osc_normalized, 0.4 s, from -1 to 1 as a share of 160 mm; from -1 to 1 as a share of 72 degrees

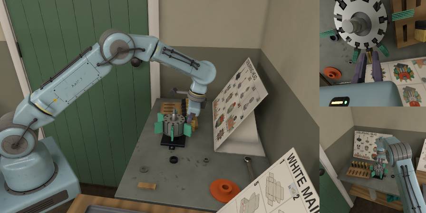R 643 -152 113, -13 16 -98, 71 70 2, 14. Camera 63 -749 606, 52 71 -47, 81 -59 -1

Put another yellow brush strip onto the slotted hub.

[0.176, 0.213, 0.129, -0.018, -0.016, 0.020, 0.52]
